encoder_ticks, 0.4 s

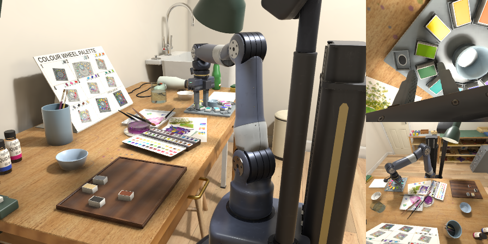R joints 48 16 76 0 87 -18, 333 -303 32, -1 0 -100, -50 -87 1, 37. Torso joints 128. Base. Camera -57 970 402, 33 -89 -32, -94 -35 -1
2592,2234,2916,2044,3043,1846,37,128,0,0,2048

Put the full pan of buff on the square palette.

2511,2165,2910,2044,3117,2024,37,128,0,0,2048
